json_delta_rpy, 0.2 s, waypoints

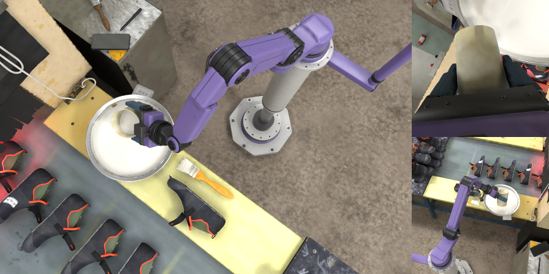R 515 -288 179, 8 -84 -54, 71 43 -56, 83. Camera 598 60 1108, -18 -14 -97, -60 80 -1

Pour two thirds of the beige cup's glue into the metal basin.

{"arm": {"position": {"x": -0.6, "y": -2.9, "z": 0.3}, "rotation": {"roll": -0.6, "pitch": 6.5, "yaw": 4.7}, "grip": 0.81}}
